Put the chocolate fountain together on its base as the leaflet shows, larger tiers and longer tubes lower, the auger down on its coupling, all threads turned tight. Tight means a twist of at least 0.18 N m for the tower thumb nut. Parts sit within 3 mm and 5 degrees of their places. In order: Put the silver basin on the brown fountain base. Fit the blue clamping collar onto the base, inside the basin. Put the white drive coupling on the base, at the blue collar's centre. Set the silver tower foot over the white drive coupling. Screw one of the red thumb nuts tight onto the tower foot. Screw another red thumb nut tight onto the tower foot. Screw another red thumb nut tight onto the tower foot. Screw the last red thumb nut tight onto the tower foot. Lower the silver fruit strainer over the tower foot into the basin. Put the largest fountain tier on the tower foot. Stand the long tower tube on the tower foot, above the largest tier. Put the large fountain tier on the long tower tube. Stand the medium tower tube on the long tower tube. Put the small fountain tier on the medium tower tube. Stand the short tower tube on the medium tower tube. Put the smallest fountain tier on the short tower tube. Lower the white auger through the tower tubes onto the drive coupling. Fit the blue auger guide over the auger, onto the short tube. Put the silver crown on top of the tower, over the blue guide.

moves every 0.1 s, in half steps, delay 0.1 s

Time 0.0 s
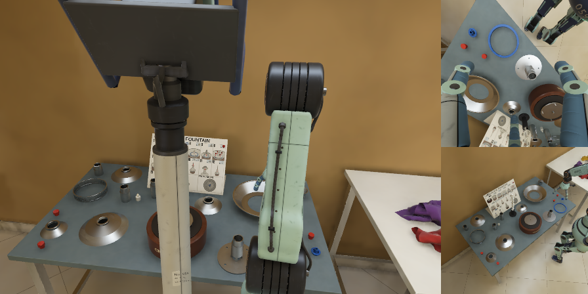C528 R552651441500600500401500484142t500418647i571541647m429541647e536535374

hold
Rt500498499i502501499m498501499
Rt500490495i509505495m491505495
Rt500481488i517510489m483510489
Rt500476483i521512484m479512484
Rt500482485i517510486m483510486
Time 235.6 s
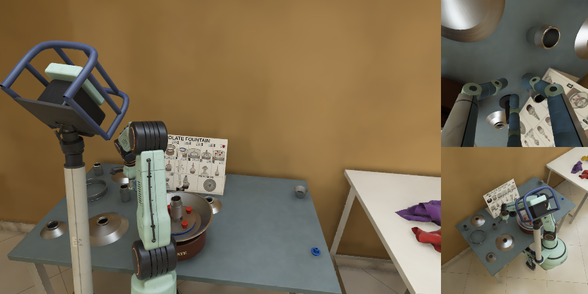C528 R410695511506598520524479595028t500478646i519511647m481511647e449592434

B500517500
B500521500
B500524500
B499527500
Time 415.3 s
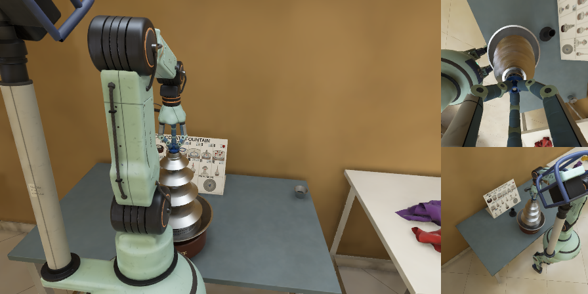C528 R462612463499600501581500559011t500488645i512507646m489507647e458519381

R500512500
R500512500
R499510501t499511494i485494492m518489488
R499510501
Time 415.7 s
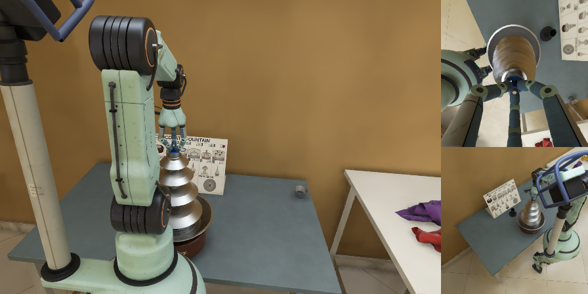C528 R462614463499600500581500559011t500487646i512507646m489507646e458519382

R500510500
R500498500
hold
hold
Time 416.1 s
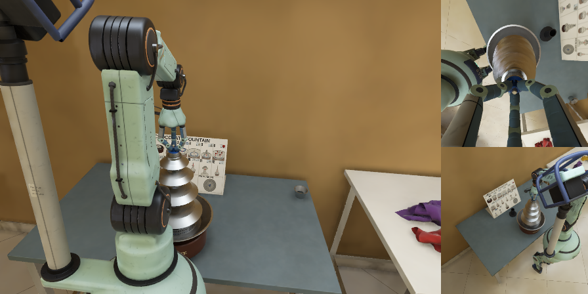C528 R462614463500600501581500559011t500487645i512507646m489507646e458519382

hold
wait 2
Rt499507497i491497496m511494494
Rt500501499i498499499m502499499
Rt500498500i501501500m499501500
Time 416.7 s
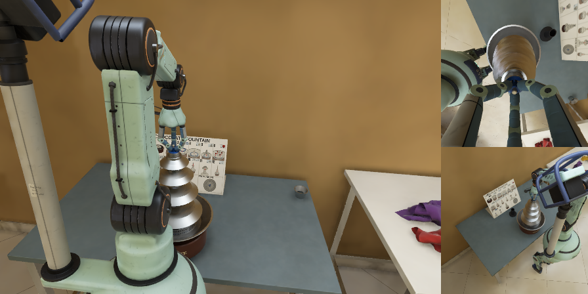C528 R462614463500600501581500559011t500487646i512507646m488507646e458519382

Rt500496500i503502500m497502500
Rt500494500i505503500m495503500
Rt500494500i506503500m494503500
Ri504502500m496502500
Rt500498501
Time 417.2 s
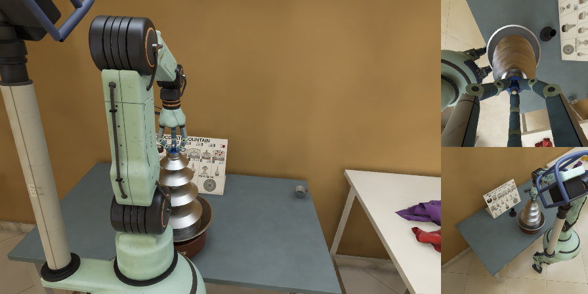C528 R462614463499600501581500559023t500481646i517510646m483510646e458519382

hold
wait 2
R500488500t500490500i509505500m491505500
R501472501t500478500i519511500m481511500
R509450508t500472500i525514500m475514500
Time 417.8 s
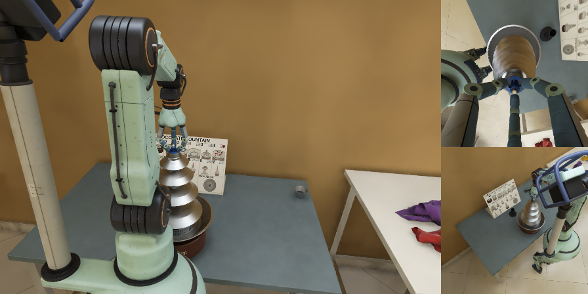C528 R462614463499600501581500559031t500476647i520512646m480512646e458519382

R521436518i519511500
R544450540
R567472560
R579490571
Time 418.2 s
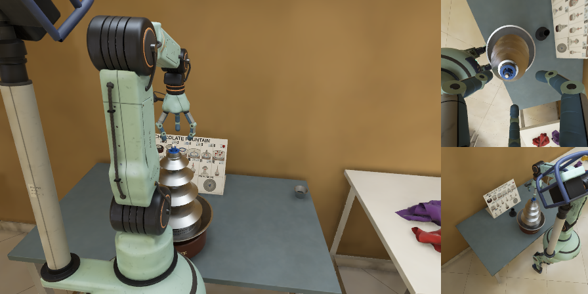C528 R467602468499600501581500559085t500449647i543525647m457525647e458519383

R580500572500500497500
R579504571
R577502570503500497500
R575502567
